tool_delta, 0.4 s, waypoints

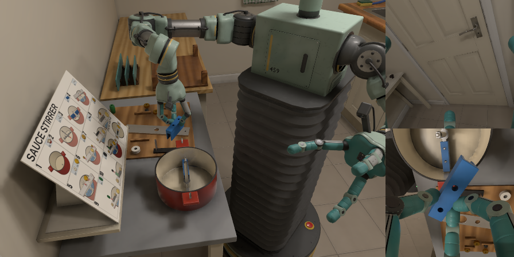R -76 546 737, 6 100 -1, -88 6 47, 13, tips 0 -22 146, 6 9 142, -6 9 142. L 228 394 345, -88 7 -47, -47 -7 88, 142, tips 0 82 147, 71 -41 147, -71 -41 147. Base. Camera 788, -2 62 79, 100 3 0

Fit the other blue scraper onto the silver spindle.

R575442532502499464487t500518492i490489492m509490492 L500499500500500500500 B500500500
